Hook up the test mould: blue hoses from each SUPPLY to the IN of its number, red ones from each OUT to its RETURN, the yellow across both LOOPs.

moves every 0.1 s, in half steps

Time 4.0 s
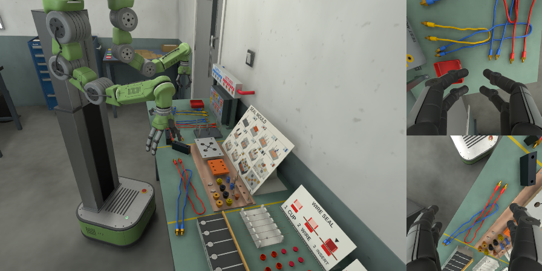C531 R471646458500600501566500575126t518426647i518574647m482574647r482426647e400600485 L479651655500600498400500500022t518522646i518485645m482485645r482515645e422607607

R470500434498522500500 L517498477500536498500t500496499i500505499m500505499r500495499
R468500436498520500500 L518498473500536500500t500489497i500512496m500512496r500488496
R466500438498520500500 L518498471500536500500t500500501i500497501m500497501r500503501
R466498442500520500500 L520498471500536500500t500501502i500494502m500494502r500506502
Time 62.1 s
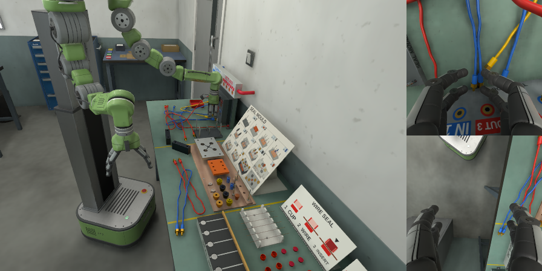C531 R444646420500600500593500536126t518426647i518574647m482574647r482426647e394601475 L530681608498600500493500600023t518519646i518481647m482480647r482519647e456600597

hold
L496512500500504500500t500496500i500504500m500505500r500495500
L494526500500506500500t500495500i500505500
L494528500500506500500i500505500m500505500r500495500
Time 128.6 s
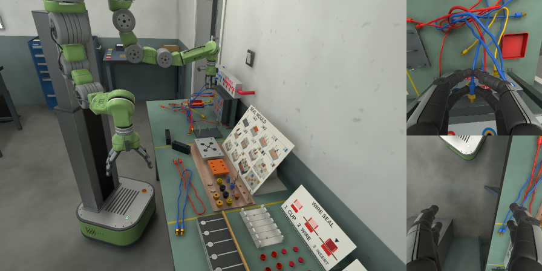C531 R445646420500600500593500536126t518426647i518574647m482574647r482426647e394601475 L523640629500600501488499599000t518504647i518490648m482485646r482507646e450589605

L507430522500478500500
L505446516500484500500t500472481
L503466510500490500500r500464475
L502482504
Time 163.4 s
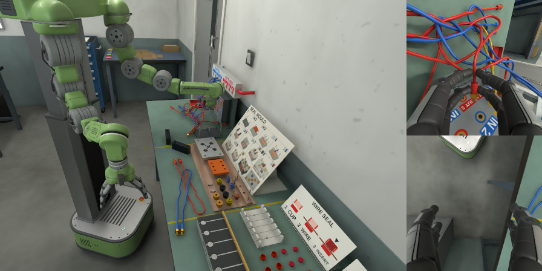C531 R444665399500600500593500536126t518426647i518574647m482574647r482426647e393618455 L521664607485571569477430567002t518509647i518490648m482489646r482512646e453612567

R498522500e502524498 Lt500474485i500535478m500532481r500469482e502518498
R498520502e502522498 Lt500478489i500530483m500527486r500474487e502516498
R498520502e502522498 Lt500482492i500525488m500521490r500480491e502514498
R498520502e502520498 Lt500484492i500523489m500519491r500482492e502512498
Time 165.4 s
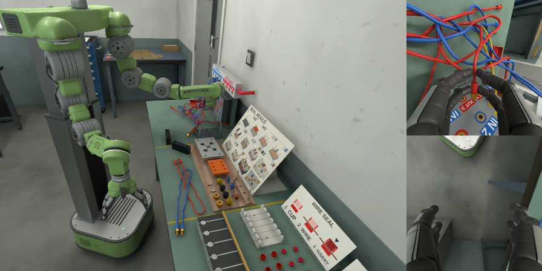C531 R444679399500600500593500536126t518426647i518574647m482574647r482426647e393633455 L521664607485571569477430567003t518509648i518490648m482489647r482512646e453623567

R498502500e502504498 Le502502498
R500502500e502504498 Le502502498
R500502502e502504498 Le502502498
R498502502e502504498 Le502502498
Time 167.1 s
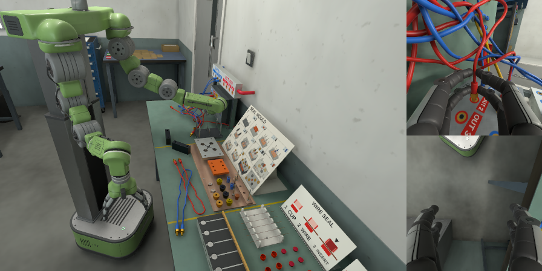C531 R444680399500600500593500536126t518426647i518574647m482574647r482426647e393635455 L522674617478549584484413546002t518509647i518490648m482489646r482512646e461624567

L495506520504500500500t500472483i500539474m500535478r500466479
Lt500478488i500532482m500528485r500473486
Lt500484492i500523489m500519491r500482492
hold
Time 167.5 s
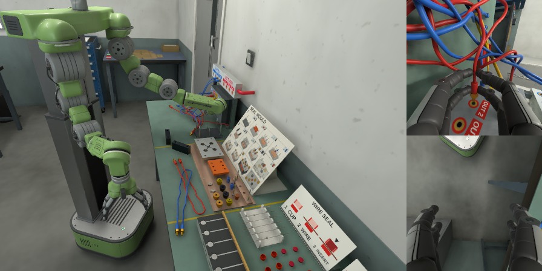C531 R444680399500600500593500536126t518426647i518574647m482574647r482426647e393635455 L522675620477547585484412544002t518509647i518490648m482489646r482512646e461624567

hold
L507500510498502502500
L517502519498504504500
L519504521
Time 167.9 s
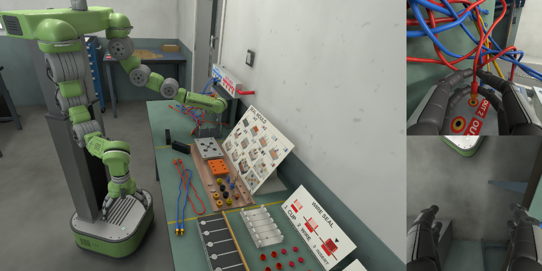C531 R443680399500600500593500536126t518426647i518574647m482574647r482426647e393635455 L523675621478547585486412545003t518509648i518491648m482489647r482512646e464622568

L515506517500506500500
L515500509502514494500t500480490i500527486m500523488r500477489
L516498503503518488500t500483492i500523489m500520491r500481492
L518496503503516490500t500481491i500527486m500523489r500477489
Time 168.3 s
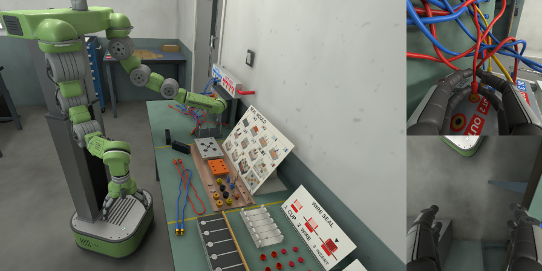C531 R444680399500600500593500536126t518426647i518574647m482574647r482426647e393635455 L527676624486547587487412545002t518509647i518490648m482489647r482513646e462624569

L520496505500512494500t500478489i500530483m500527486r500473486
L520496503t500475487i500534480m500530483r500470483
Lt500473484i500537476m500534479r500467480
Lt500471482i500540473m500537476r500464477
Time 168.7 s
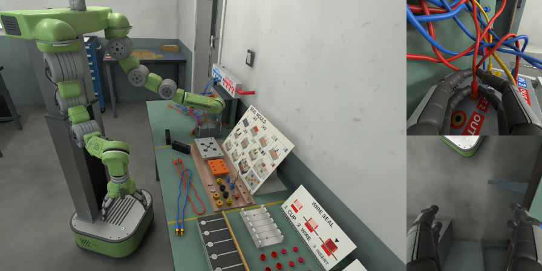C531 R443680399500600500593500536126t518426647i518574647m482574647r482426647e393635454 L528676624490547588488412546002t518509647i518490648m482489647r482512646e461625569

Lt500470481i500542471m500538474r500462475
L512496503500502496500
L510496501
L504496500
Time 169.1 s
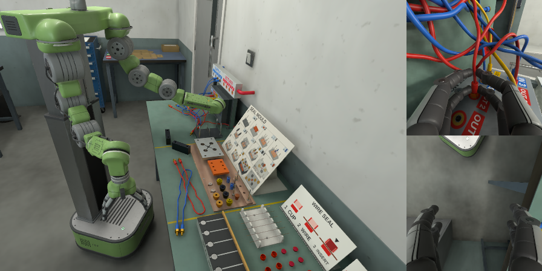C531 R443680399500600500593500536126t518426647i518574647m482574647r482426647e393635455 L528676624490547588487412545002t518509647i518490647m482490646r482512646e461625569

L498496498
L494496498
L494496496
L494496496
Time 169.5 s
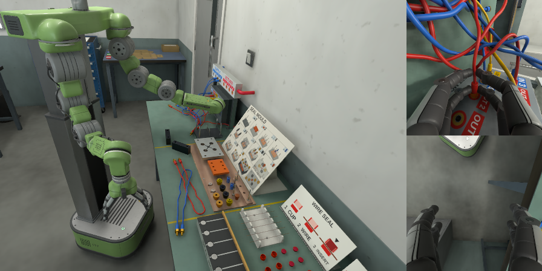C531 R444680399500600500593500536126t518426647i518574647m482574647r482426647e393635455 L528676624491547588487412546002t518509647i518490647m482490647r482512646e459627568

hold
hold
L498496498t500473484i500538475m500534478r500466479
Lt500487492i500521488m500519489r500481490
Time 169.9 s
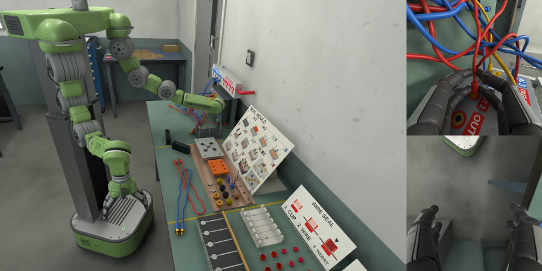C531 R444680399500600500593500536126t518426647i518574647m482574647r482426647e393635455 L528676624491547588487412546002t518509647i518490647m482489647r482512646e459627569

L498496498t500504498i500499497m500499498r500500498
R498500500 Lt500510499i500490499m500492500r500507500
Lt500511500i500488500m500491500r500508500
Lt500510501i500488501m500492500r500508501
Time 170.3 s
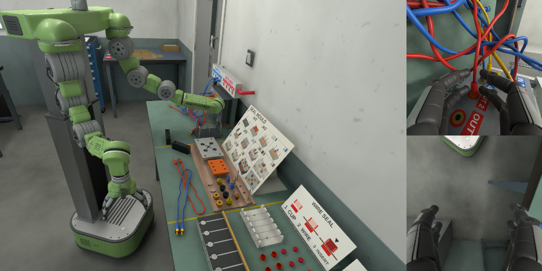C531 R443680399500600500593500536126t518426647i518574647m482574647r482426647e393635455 L528675624491547588487412546019t518518646i518484646m482482646r482518646e459627568

Lt500503500i500490501m500496500r500503500
L500498498m500499500
L501492484t500499500m500501500r500499500
L502484470498500500500i500496501
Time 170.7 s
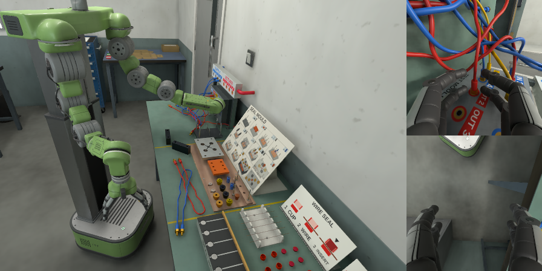C531 R444680399500600500593500536126t518426647i518574647m482574647r482426647e393635455 L528675622491547588487412546026t518520646i518478646m482480646r482520646e459627568

L500476464496500500500i500497501
L496470462490502499500i500498501
L490466463480506501500i500502500
L486464467472510500500i500504500
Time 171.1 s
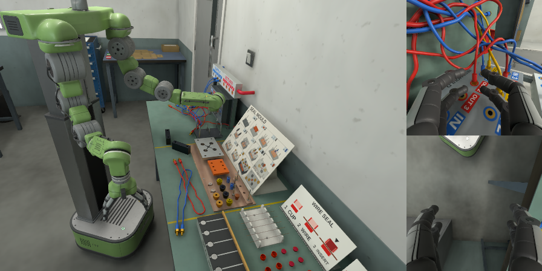C531 R444680399500600500593500536126t518426647i518574647m482574647r482426647e393635455 L528669614494554584488416553028t518520646i518476647m482480646r482520646e455627565

L482464475468510500500i500505500
L481468481468512502500
L485474487470514504500
L484480493470514506500
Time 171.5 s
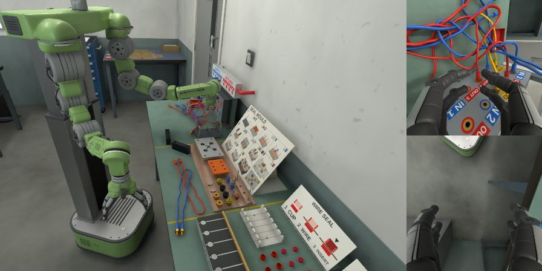C531 R444680399500600500593500536126t518426647i518574647m482574647r482426647e393635455 L524662608501574567497433574023t518520646i518481647m482481646r482520646e448627567

L484480495470514506500
L482480495470514504500
L482480495470514504500
L482480497470516506500
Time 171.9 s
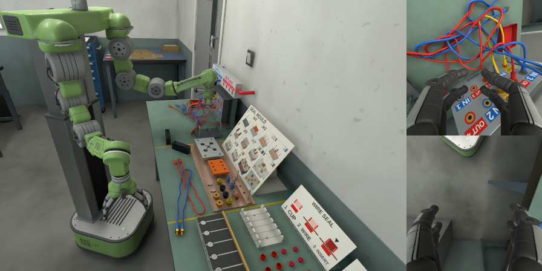C531 R444680399500600500593500536126t518426647i518574647m482574647r482426647e393635455 L521658606505588547508452588023t518520646i518481647m482481646r482520646e444625571

L482478497470516506500
L482480495470514506500
L484482495472512504500
L488486497478510503500
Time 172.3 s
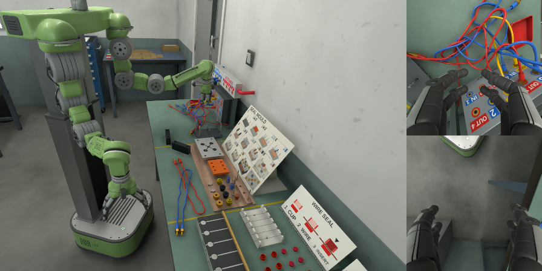C531 R444680399500600500593500536126t518426647i518574647m482574647r482426647e393635455 L518655604506596527520472594023t518520646i518481647m482481646r482520646e442620575

L492492499
L496496500498502502500
hold
hold
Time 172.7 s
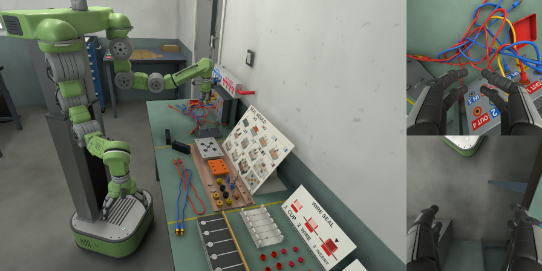C531 R444680399500600500593500536126t518426647i518574647m482574647r482426647e393635455 L517654604506597524522475594023t518520646i518481647m482481646r482520646e442619576

L493502488496514502500
L488502473492532505500
L482502465490544507500
L481502459489552509500
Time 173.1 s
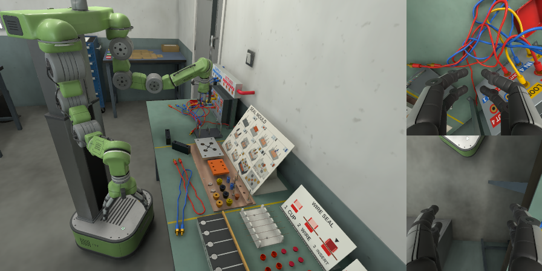C531 R444680399500600500593500536126t518426647i518574647m482574647r482426647e393635455 L515655598507598517546482587023t518520646i518481647m482481646r482520646e440620575

L481502455487556509500
L481504455487556511500
Re502502500 L481504455487554511500e488484493
Re502504498 L479504455487556511500e488480493
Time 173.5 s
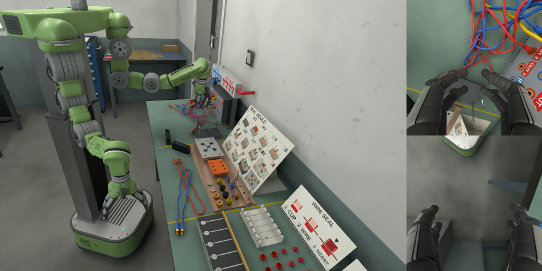C531 R444680399500600500593500536126t518426647i518574647m482574647r482426647e393635455 L511656587504600505579494560023t518520646i518481647m482481646r482520646e437618574

L477504452489556509500
L475506448491556509500
L472506444495556510500
L470506440497556508500
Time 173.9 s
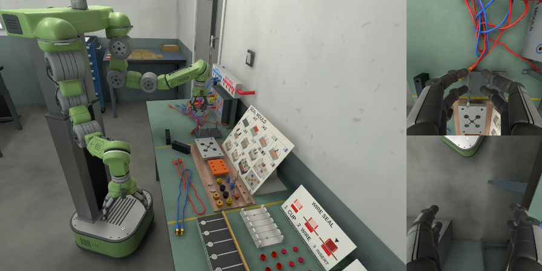C531 R444680399500600500593500536126t518426647i518574647m482574647r482426647e393635455 L505657575497600500598502521023t518520646i518481647m482481646r482520646e434617571

L468508438497556508500
L468508440497556508500
L470512444499556508500
L473518448499554508500
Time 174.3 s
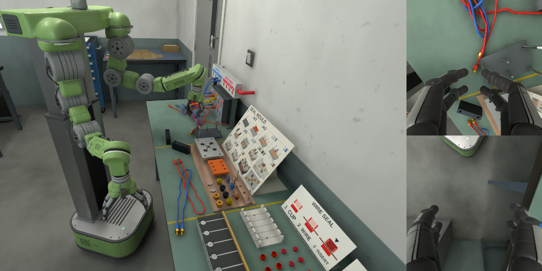C531 R444680399500600500593500536126t518426647i518574647m482574647r482426647e393635455 L499660562492600502597508478023t518520646i518481647m482481646r482520646e430618566

L477536454498542506500
L480556465496528502500e485534491
L484570475496518502500e482532495
Re500494500 L489572483498514502500e486530497
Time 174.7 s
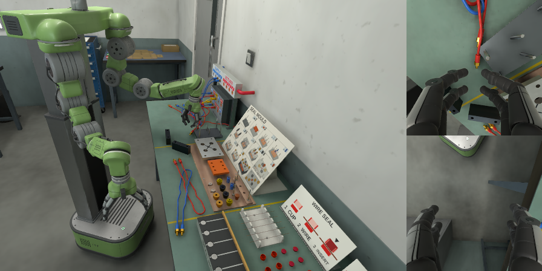C531 R444680399500600500593500536126t518426647i518574647m482574647r482426647e393636454 L495673554490599502590510458023t518520646i518481647m482481646r482520646e427624564

L493556488498510500500e492524497
L496536494498506498500
L496518498
hold
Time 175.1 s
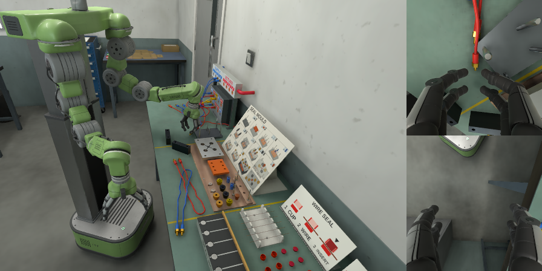C531 R444680399500600500593500536126t518426647i518574647m482574647r482426647e393635455 L494680553490600502588510454023t518520646i518481647m482481646r482520646e425628564

L498498500500500500500
hold
hold
L500512506496500498500t500498500i500502500m500502500r500498500
L501524508494500496500i500505498m500503499r500496499
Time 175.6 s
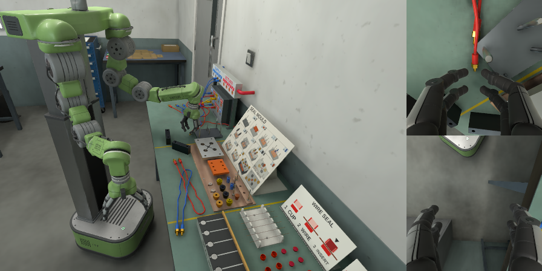C531 R444680399500600500593500536126t518426647i518574647m482574647r482426647e393635455 L495682553491600500588508454021t518519646i518482647m482481646r482519646e425629564

L501526508t500492497i500514495m500512496r500487496
L502524506496500498500t500499500i500502500m500501500r500499500
L498522506t500494498i500508497m500508497r500492497
L492518505t500503502i500493503m500495503r500505503
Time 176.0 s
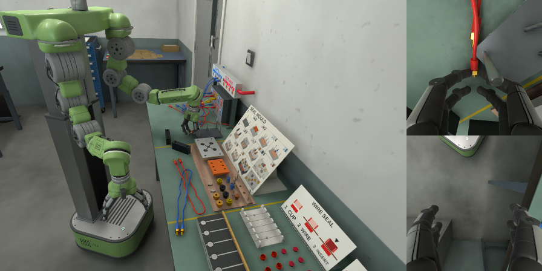C531 R444680399500600500593500536126t518426647i518574647m482574647r482426647e393635455 L495687554492600498588506454008t518514645i518490644m482488644r482512644e424632565

L488514505r500504502
L486510505i500492503
Li500496501
Li500499500
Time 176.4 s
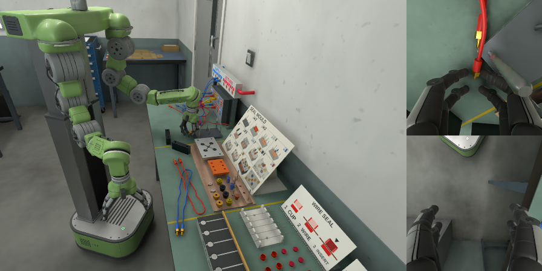C531 R444680399500600500593500536126t518426647i518574647m482574647r482426647e393635455 L493689555493600498588506454019t518518647i518482647m482483647r482516647e421634565

L498502502
hold
Lt500497500i500503500m500504500r500497500
L506502500t500495500i500505500m500506500r500495500
L514502499i500505500r500494500
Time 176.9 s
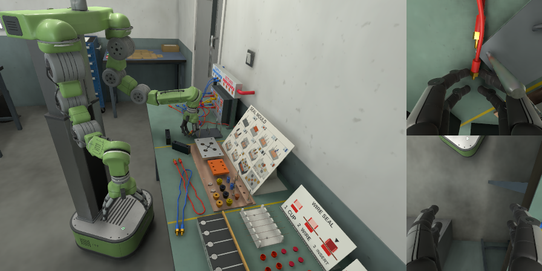C531 R444680399500600500593500536126t518426647i518574647m482574647r482426647e393635455 L494689554493600498588506453013t518514646i518485647m482487647r482514647e422634565

L508500493t500500501i500505500m500506500r500494500
L495498484t500503501i500501500m500506500r500494500
L475498476i500501499m500506500r500494500
L460500471t500501500m500506500r500494500
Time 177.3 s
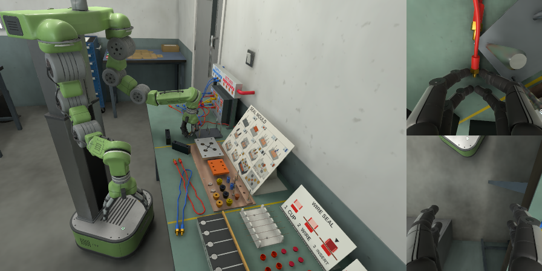C531 R444680399500600500593500536126t518426647i518574647m482574647r482426647e393635455 L492689551493600499588506454014t519515647i518485647m482493647r482507647e422633565

L464500468t500491497i500512495m500509495r500491495
L476500466500498500500t500484494i500522491m500518490r500482490
L486502471t500480491i500528486m500525484r500475484
L491500479i500520489
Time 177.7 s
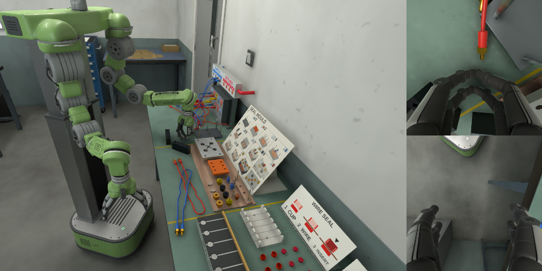C531 R443680399500600500593500536126t518426647i518574647m482574647r482426647e393635455 L487689544493600499589506454000t519507644i518496643m482495646r482505646e417634564

L495498490t500500503i500497504m500501501r500499501
L496498498498500500500t500500502i500498504
Lt500499502i500499503
Lt500499500i500501500m500504499r500497499
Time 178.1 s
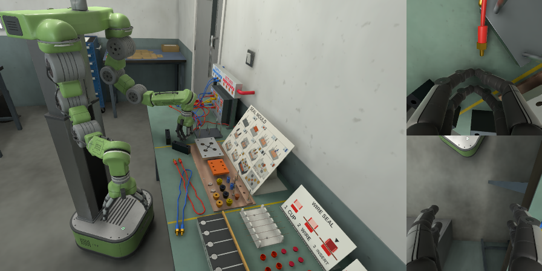C531 R444680399500600500593500536126t518426647i518574647m482574647r482426647e393635455 L487689543493600498589505454000t519508647i518493647m482493648r482507647e417633564

L500500504t500495498i500506497m500509496r500492496
L509492513502498502500t500499498i500502498m500504497r500496497
L521484523504494504500t500505500i500494500m500496499r500504499
L528480532504494506500t500509500i500489501m500490500r500510500
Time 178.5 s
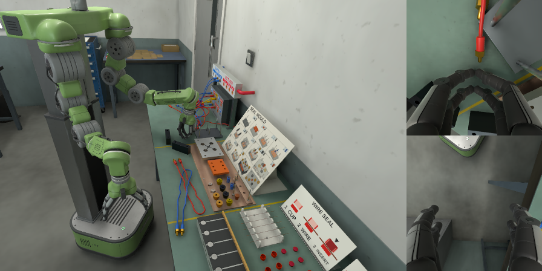C531 R444680399500600500593500536126t518426647i518574647m482574647r482426647e393635455 L489687545491600499590508456000t519508646i518494646m482493647r482507646e420632564

L530482538504494506500t500509500m500490500r500510500
L526488540m500492500
L520496535i500497500
L508506525
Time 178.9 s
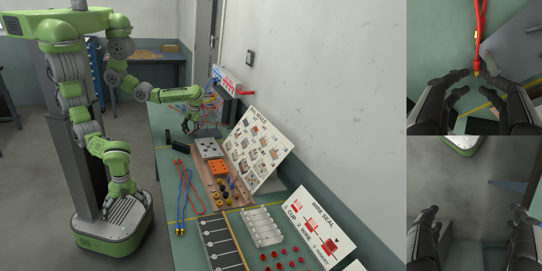C531 R444680399500600500593500536126t518426647i518574647m482574647r482426647e393635455 L495685554488599500591511459017t519517646i518484647m482484647r482517646e426630564

L497514516
L489518511
L487514509
L492508507
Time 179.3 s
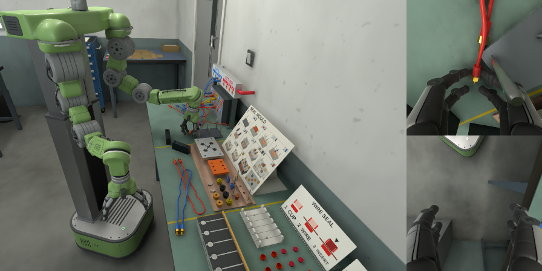C531 R444680399500600500593500536126t518426647i518574647m482574647r482426647e393635455 L493688556488599501590511459018t519518646i518483647m482483647r482517646e424632565

L496502504t500499500
hold
hold
hold
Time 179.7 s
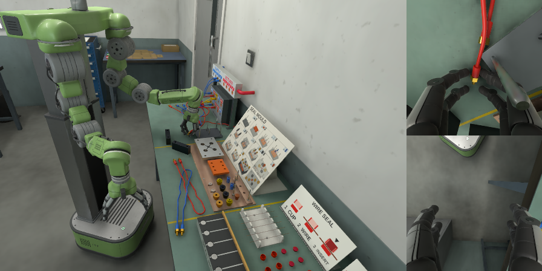C531 R444680399500600500593500536126t518426647i518574647m482574647r482426647e393635455 L493688556489599501590511459017t519517646i518483647m482483647r482517646e424632565

Lt500496500i500505500m500505500r500495500
hold
Lt500496500i500506500m500505500
Lt500501500i500506500m500505500r500495500
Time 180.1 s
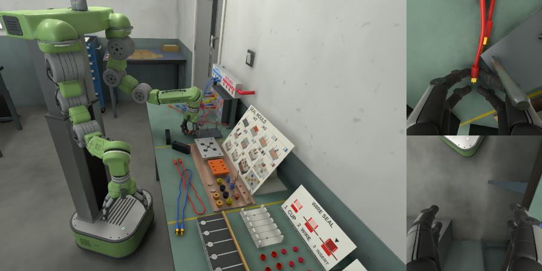C531 R444680399500600500593500536126t518426647i518574647m482574647r482426647e393635455 L493688556489599501590511459011t519514647i518487647m482488647r482512646e424632565

Lt500501500i500501499m500505500r500495500
Lm500505500r500495500
Lm500505500r500495500
Li500502500m500502500r500497500
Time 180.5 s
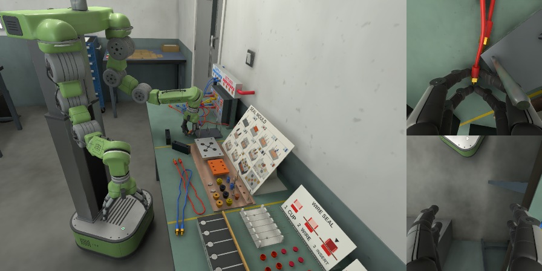C531 R444680399500600500593500536126t518426647i518574647m482574647r482426647e393635455 L493688556489599501590511459012t519515647i518487647m482493647r482507647e424632565

Lt500489496i500517493m500514493r500486493
Lt500479490i500531483m500528482r500472482
Lt500471483i500539473m500537472r500464472
Lt500472484i500537475m500535474r500465474
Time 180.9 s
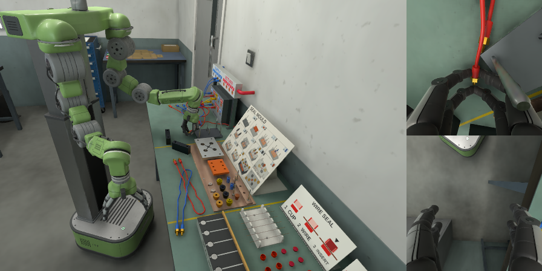C531 R444680399500600500593500536126t518426647i518574647m482574647r482426647e393635455 L493689556488599501590511459007t519513646i518490646m482495645r482504645e424632565

Li500537475m500535474
Li500538475
L494498494
L489500479
L484500467
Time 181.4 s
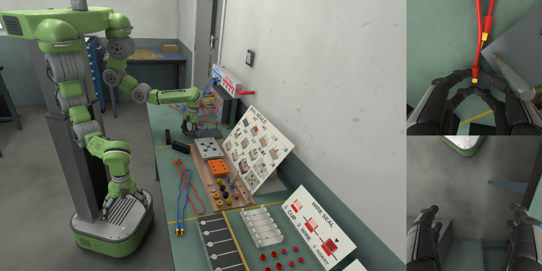C531 R444680399500600500593500536126t518426647i518574647m482574647r482426647e393635455 L492689554488599501591511459006t519513646i518490646m482495645r482504645e423632565

L482498461500502500500
L482498463
L484500467
L489500477
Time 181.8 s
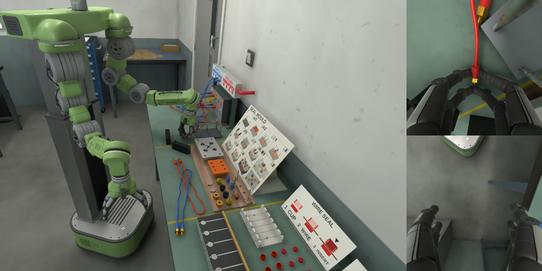C531 R444680399500600500593500536126t518426647i518574647m482574647r482426647e393635455 L489689546489599501590511458006t519513646i518490646m482495645r482504645e421632563

L495500490
hold
hold
L498498502
Lt500486494i500521490m500520490r500481490
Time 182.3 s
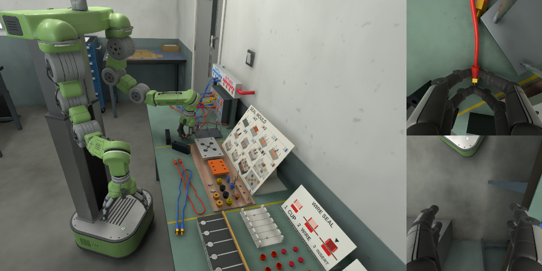C531 R444680399500600500593500536126t518426647i518574647m482574647r482426647e393635455 L488689545488599501590511458006t519513646i518490646m482495645r482504645e421632563

Lt500499500i500501500m500501500r500499500
Lt500501500i500499500m500499500r500501500
Lt500502500i500499500m500499500r500501500
Lt500502499i500499499m500499499r500501499
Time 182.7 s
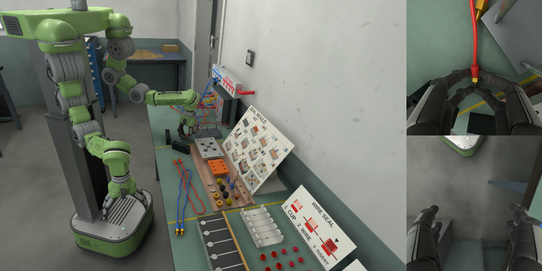C531 R444680399500600500593500536126t518426647i518574647m482574647r482426647e393635455 L488689545488599501590511458011t519515646i518487647m482493646r482507646e421632563

Lt500502499i500498499m500498499r500502499
Lt500506500i500493499m500490500r500510500
Lt500507501i500493500m500490501r500511501
Lt500505501i500495500m500491501
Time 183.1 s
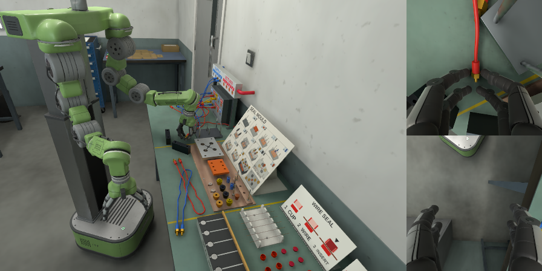C531 R444680399500600500593500536126t518426647i518574647m482574647r482426647e393635455 L488689545488599501590511458019t519519646i518484646m482488645r482511645e421632563

Li500498501m500495501r500505501
L500492504500500498500t499501501
L503478510500500494500
L509474523503500490500t500499500r500501500
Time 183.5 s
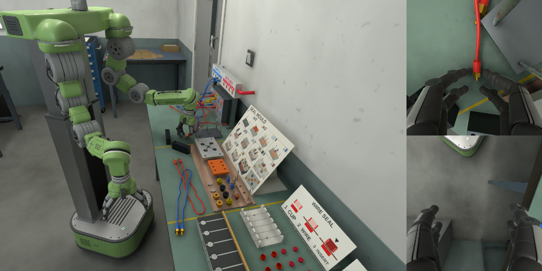C531 R444680399500600500593500536126t518426647i518574647m482574647r482426647e393635455 L489686545491600501590509458025t518522647i518481647m482482647r482518646e420631563

L516480539509500485500t500497500
L517486543511500485500
L516492537507500488500
L510496525505500492500
